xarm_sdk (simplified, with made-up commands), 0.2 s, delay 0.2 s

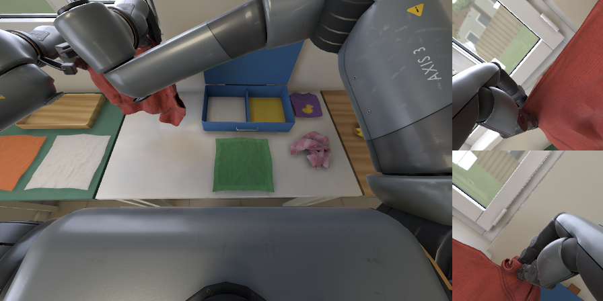R 561 209 403, 58 0 -82, 82 2 58, 0, tips 15 37 124, 24 50 125, 6 51 126, -13 47 121. L 557 431 342, 41 22 -88, -91 -1 -42, 0, tips 16 -37 124, 24 -51 125, 6 -49 126, -13 -47 121. Base. Head 0 63. Camera 113 0 625, 45 0 -89, 0 -100 0
right.set_servo_cartesian([560.7, 209.3, 402.9, 144.8, 0.4, 90.9])
right.set_gripper_position(0)
right.move_thumb(15.4, 36.5, 124.4)
right.move_index(23.7, 49.8, 124.7)
right.move_middle(5.6, 51.1, 126.1)
right.move_ring(-12.6, 47.3, 121.3)
left.set_servo_cartesian([557.0, 430.9, 342.1, -154.4, 11.2, -84.2])
left.set_gripper_position(0)
left.move_thumb(16.0, -37.3, 124.4)
left.move_index(23.8, -51.2, 125.2)
left.move_middle(5.6, -48.5, 125.5)
left.move_ring(-12.6, -47.5, 121.1)
base.move(0.0, 0.0, 0.0)
head.move(-0.1, 63.0)

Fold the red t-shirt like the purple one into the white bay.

right.set_servo_cartesian([615.5, 210.8, 401.8, 144.8, 0.4, 98.4])
right.move_thumb(21.4, 71.6, 107.9)
right.move_index(21.7, 29.3, 114.9)
right.move_middle(5.6, 38.7, 119.5)
right.move_ring(-12.1, 47.3, 121.3)
left.set_servo_cartesian([609.4, 434.4, 340.6, -151.4, 10.8, -83.6])
left.move_thumb(21.5, -71.9, 107.8)
left.move_index(21.8, -29.9, 115.1)
left.move_middle(5.6, -37.8, 119.4)
left.move_ring(-13.0, -47.4, 121.1)
